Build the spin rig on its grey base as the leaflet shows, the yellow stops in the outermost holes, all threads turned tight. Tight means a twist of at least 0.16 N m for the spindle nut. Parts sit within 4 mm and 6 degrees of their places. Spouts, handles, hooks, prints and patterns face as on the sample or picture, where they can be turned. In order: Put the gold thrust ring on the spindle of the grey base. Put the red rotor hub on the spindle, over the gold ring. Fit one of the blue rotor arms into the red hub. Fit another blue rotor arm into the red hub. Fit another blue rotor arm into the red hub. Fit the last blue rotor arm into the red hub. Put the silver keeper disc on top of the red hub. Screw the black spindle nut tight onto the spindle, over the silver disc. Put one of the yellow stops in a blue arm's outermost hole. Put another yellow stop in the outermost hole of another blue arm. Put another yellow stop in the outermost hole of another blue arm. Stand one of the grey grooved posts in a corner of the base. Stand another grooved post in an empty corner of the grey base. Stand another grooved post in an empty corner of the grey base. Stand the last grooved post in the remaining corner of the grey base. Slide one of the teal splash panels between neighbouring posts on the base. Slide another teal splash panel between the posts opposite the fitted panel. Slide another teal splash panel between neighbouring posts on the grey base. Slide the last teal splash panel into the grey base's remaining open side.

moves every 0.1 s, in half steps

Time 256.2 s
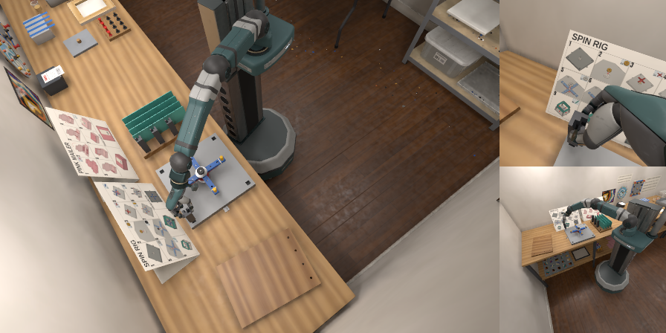C565 R420784333532591473418512445013t515526624i515564625m507544563e459704443

hold
R501502502
R501504502
R500510500
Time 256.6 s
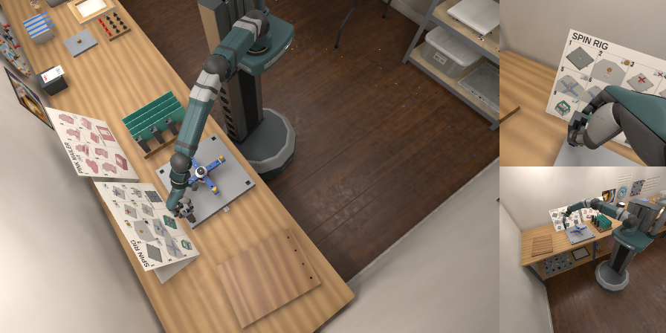C565 R420784333532591473418512445013t515526624i515564625m507544563e459704443

R500518500
R501520502
R500518500
R498514501
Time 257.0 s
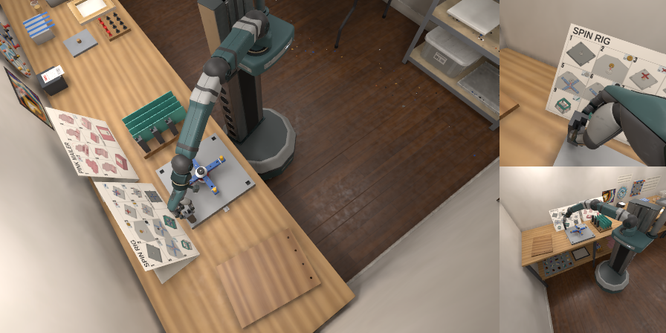C565 R420788333532591473418512445013t515526624i515564625m507544563e458706442

R494510502504498501500
R490508503508498500500
R489512505508498498500t500513497m500501500
R491514505506498498500
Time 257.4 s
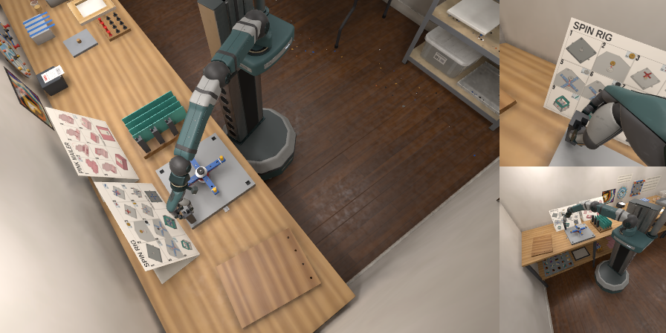C565 R418790334532592477418515444013t515526624i515564625m507545562e458711442

R497512503504500499500
hold
R502508501502500499500
hold
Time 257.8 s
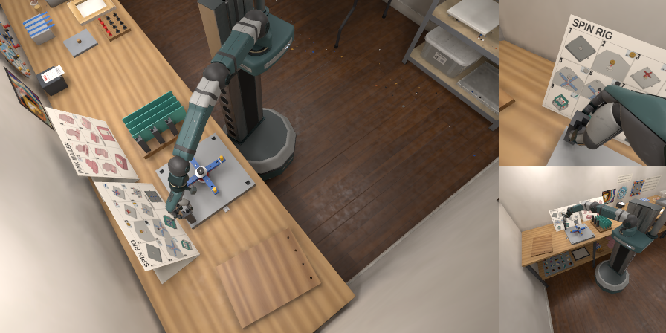C565 R418790334533592478418516444014t515526624i515563625m507545562e457712442

hold
R500510500t500521494i503481494m500500501
R500514500t501528490i504474490
R502520501t502529490i505474489
R502524501i500474489
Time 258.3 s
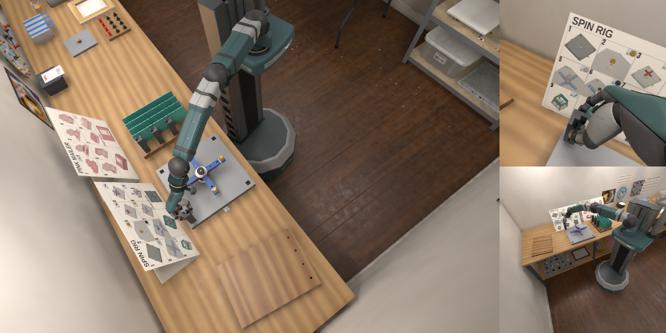C565 R417791334532592478418515445013t517526624i522562625m507545563e457713442

R504528501
R504530501
R504528501
R505526503
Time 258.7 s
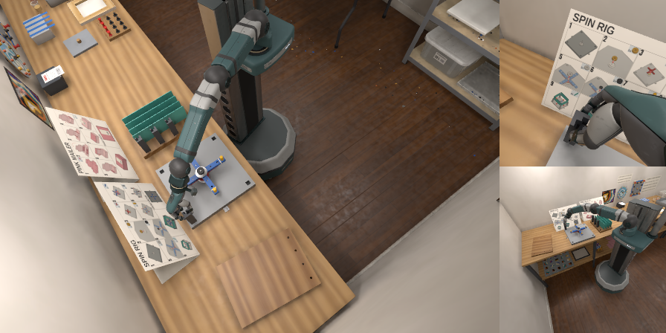C565 R417794334532592478418515444013t514526624i518562625m507545563e457716441

hold
hold
Rt504529489m500500499
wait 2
R502508499
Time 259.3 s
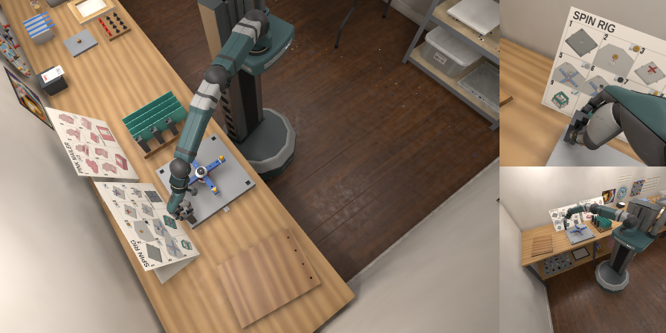C565 R417794334532592478418515444013t515526624i518562625m507545562e457716441

R502500499t504522494i501480493
Rt501508498i500493498
Rt500499500i500501500
R502500501t500497500i500503500
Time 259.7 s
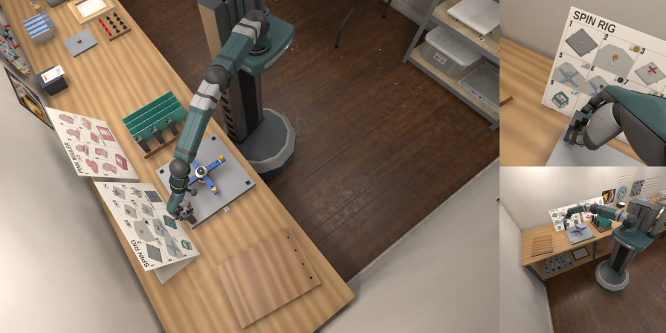C565 R417794334533592478418516444015t514524624i518564626m507545562e457716441

R502498501t500496500i500504500
R500488500t500489500i499513500m500499505
R500476500t501492500i498513500m500498507
R500464500t501496500i498508500m500499508
